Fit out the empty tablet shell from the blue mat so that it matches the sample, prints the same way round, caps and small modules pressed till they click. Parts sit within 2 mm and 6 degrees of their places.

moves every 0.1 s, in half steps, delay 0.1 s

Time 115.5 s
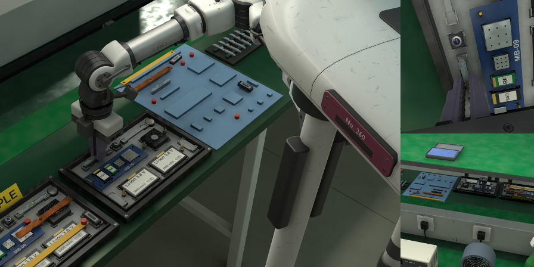C542 R462753513500600500577500436008e540676556

hold
hold
hold
R500506500
R500510500
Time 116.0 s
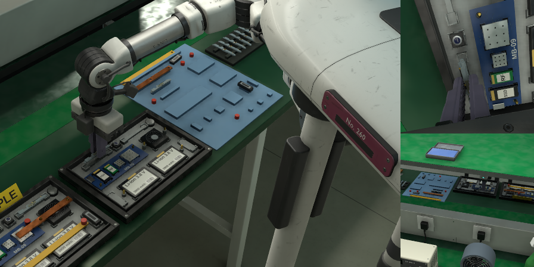C542 R462752513500600500577500436008e540676556

R500512500
R500512502
R500512500
R500512500
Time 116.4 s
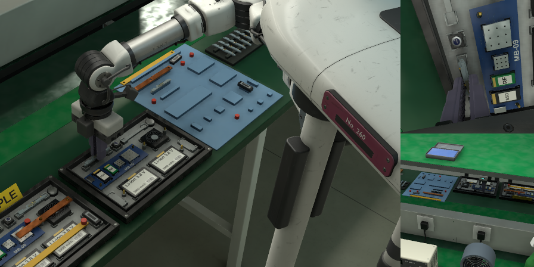C542 R462755513500600500577500436008e540677556

R500508500
hold
hold
R500502500
hold
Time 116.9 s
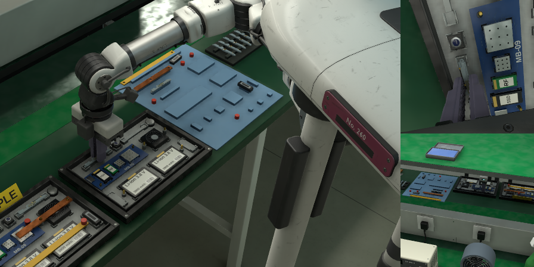C542 R462756513500600500577500436008e540677556

hold
R500504500
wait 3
R500500500500500500509
hold
hold
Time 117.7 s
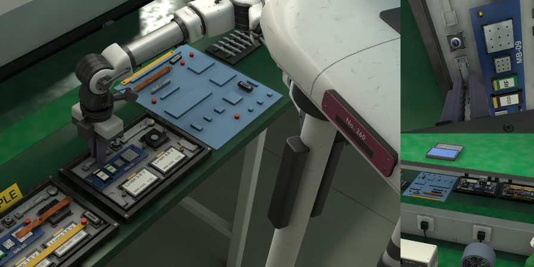C542 R462756513500600500577500436008e540677556

hold
hold
hold
R500498500
R500482500
